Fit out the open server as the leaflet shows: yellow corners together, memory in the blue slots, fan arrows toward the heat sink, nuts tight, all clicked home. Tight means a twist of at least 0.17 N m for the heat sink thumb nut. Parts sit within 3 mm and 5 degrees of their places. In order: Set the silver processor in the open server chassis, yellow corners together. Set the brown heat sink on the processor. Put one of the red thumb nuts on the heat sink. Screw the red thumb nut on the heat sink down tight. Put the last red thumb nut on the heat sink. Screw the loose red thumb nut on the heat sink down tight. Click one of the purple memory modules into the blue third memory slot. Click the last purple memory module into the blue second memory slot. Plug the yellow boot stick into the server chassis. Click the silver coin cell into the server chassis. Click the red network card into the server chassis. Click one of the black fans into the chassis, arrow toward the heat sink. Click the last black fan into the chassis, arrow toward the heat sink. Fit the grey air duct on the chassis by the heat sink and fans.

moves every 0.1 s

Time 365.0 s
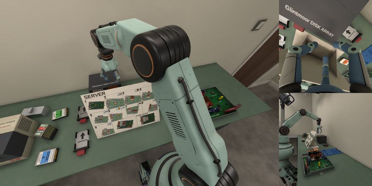C553 R458618368500600499595500530047t500468647i527515647m473516647e511535303

B501540500
B501540500
B501541500
B502540500
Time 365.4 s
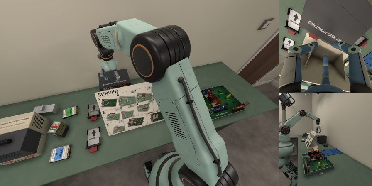C553 R458618368500600499595500530047t500468647i527515647m473516647e511535303

B502541500
B502541500
B501540500
B501539500
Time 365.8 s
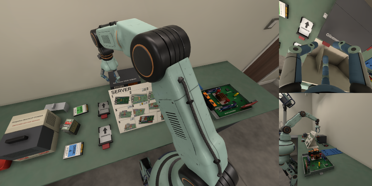C553 R458618368500600499595500530047t500468647i527515647m473516647e510535302

B501540500
B501539500
B501539500
B502537500
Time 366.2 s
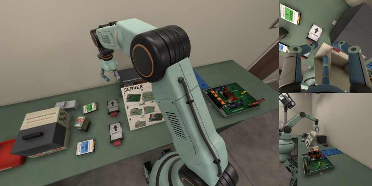C553 R458618368500600499595500530047t500468647i527515647m473516647e512535303

B502536500
B501535500
B501534500
B501534500
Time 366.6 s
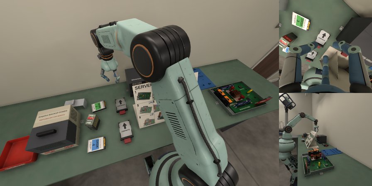C553 R458618368500600499595500530047t500468647i527515647m473516647e511535303

B501532500
B501530500
B501528500
B501527501
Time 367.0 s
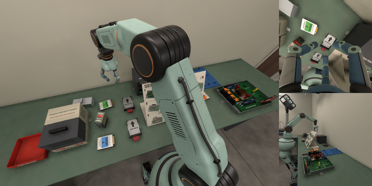C553 R458618368500600499595500530047t500468647i527515647m473516647e510535303

B501526501
B501524500
B501522499
B500520500
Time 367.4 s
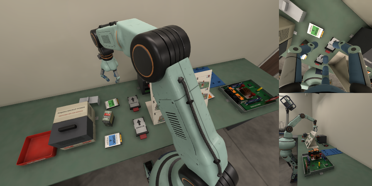C553 R458618368500600499595500530047t500468647i527515647m473516647e511535303

B500518500
B500516500
B501513500
B501512500
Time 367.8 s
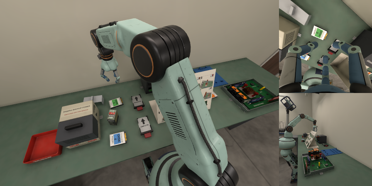C553 R458618368500600499595500530047t500468647i527515647m473516647e512535303

B501510500
B500508500
B500505500
B500503500
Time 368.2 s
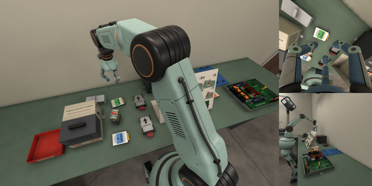C553 R458618368500600499595500530047t500468647i527515647m473516647e512535303

hold
hold
hold
R496489499t500506500i495497500m504497500
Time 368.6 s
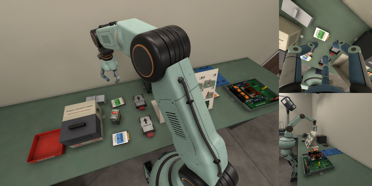C553 R458617368500600499595500530046t500469647i527515647m473516647e511535303

R489482497500501500500
R474497494500502500500t500505500m504497500
R460520491500504500500t500504499i495497499m504497499
R453533490500504500500t500510496i488493495m512493495
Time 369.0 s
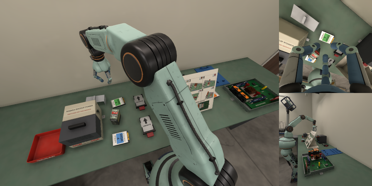C553 R445619365500600499597500526033t500476646i521512646m478512646e505539303

R453535490500504500500t500501500i500500499m501500500
R455535489501504500500t500498501i503502501
R455537489501504501500t500495502
R459540490500504501500m498501501
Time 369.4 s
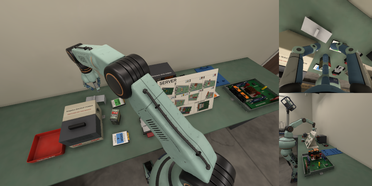C553 R426635360500600500598500520033t500476646i521512646m479512646e492553305

R467541493500503501500
R480535496500502501500
R492526498
R498514499
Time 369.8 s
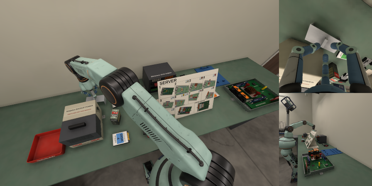C553 R418649358500600499598500518033t500475647i521512647m479512646e485566306

R500505500
hold
hold
R500507500501500500500
R500513501
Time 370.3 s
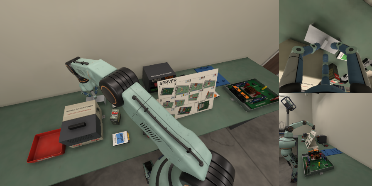C553 R418650359500600500598500518033t500475647i522512647m479512646e484566306

R500514501
R500512501
R501512500
R501511500
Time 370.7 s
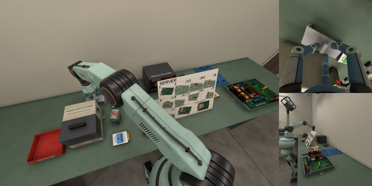C553 R418656359500600500598500518033t500475647i522512647m479512646e484569307

R500507500
hold
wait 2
Rt500505500i496498500m504498500
hold
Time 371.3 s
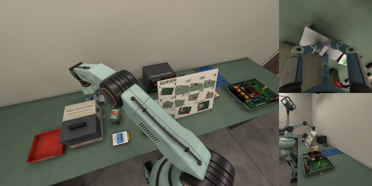C553 R418658359500600500598500518032t500476647i521512647m479512647e484569307

Rt500505500i496497500m504498500
Rt500505500i496497500m504497500
Rt500505500i496497500m504497500
Rt500505500i495498500m504497500
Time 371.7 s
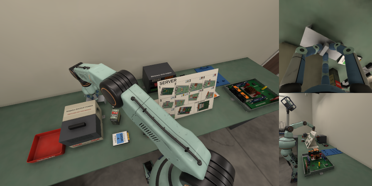C553 R418658359500600500598500518020t500483647i516509647m484509647e484569307

Rt500500499i495497500m505497500
Rt500499500i500500499m505497500
Rt500507497i493495496m507496496
Rt500519491i481488488m518489488
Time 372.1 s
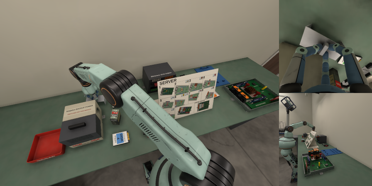C553 R418658359500600500598500518015t500482647i513508646m488507647e484569307

Rt500529484i470482477m527483477
Rt500530481i471481475m527481476
Rt500530480i477480477m523480478
Rt500528482i475481476m526481476
